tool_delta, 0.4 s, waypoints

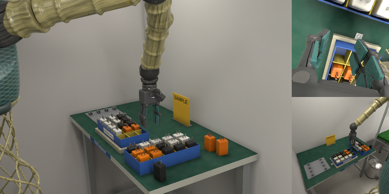R -11 553 1434, -4 100 -1, -88 -3 -47, 52. Base. Camera 674, -2 29 96, 100 5 0

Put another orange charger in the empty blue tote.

R598395496502501501500 B500500500
